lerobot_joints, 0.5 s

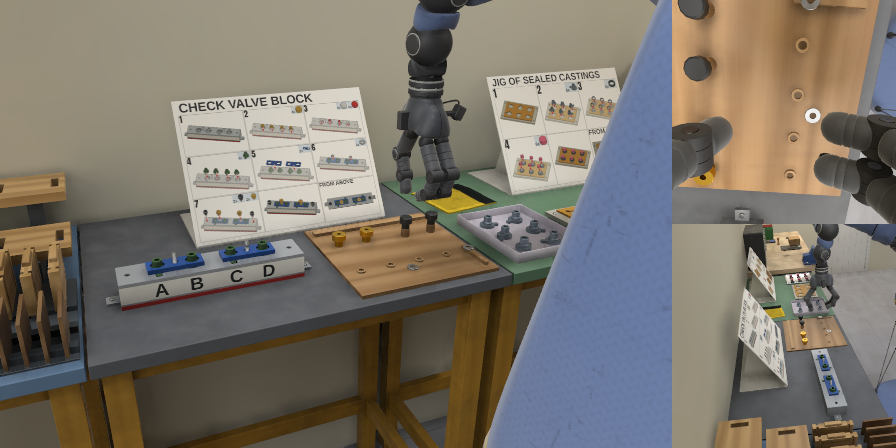R joints 126 50 -119 133 -75 16 11, 569 -266 139, 0 0 -100, -93 38 0, 58, tips 0 -48 176, 15 33 161, -15 31 161. Torso joints 638. Camera -52 579 520, 65 -65 -39, -71 -70 0
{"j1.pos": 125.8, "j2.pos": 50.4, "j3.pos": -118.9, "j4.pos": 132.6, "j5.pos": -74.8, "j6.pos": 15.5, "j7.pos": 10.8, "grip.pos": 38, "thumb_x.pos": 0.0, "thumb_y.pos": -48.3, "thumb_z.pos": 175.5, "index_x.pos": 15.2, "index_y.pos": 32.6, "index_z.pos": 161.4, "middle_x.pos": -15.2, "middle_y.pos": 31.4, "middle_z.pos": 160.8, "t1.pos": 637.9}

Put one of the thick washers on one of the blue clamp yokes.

{"j1.pos": 125.9, "j2.pos": 62.0, "j3.pos": -124.2, "j4.pos": 137.5, "j5.pos": -77.5, "j6.pos": 9.4, "j7.pos": 3.8, "grip.pos": 18, "thumb_x.pos": 0.0, "thumb_y.pos": -28.8, "thumb_z.pos": 159.1, "index_x.pos": 15.2, "index_y.pos": 20.3, "index_z.pos": 160.8, "middle_x.pos": -15.2, "middle_y.pos": 20.7, "middle_z.pos": 160.3, "t1.pos": 637.5}
